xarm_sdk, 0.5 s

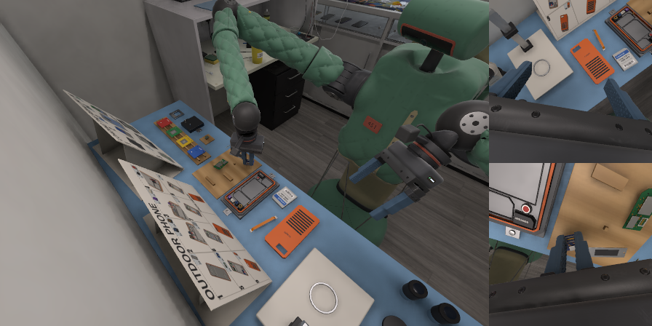R 569 -273 861, 0 0 -100, 60 -80 0, 14. L 553 113 1067, 62 -27 -73, -65 -70 -30, 110. Base. Camera 914 156 1483, -40 -52 -75, -77 64 -4
right.set_servo_cartesian([568.8, -273.5, 860.9, -179.9, 0.2, 37.2])
right.set_gripper_position(105)
left.set_servo_cartesian([552.6, 113.2, 1066.6, -158.1, -37.7, -57.0])
left.set_gripper_position(850)
base.move(0.0, 0.0, 0.0)

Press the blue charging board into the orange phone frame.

right.set_servo_cartesian([573.4, -232.1, 885.8, -179.8, 0.3, 23.3])
right.set_gripper_position(94)
left.set_servo_cartesian([552.4, 113.4, 1066.7, -158.1, -37.7, -57.0])
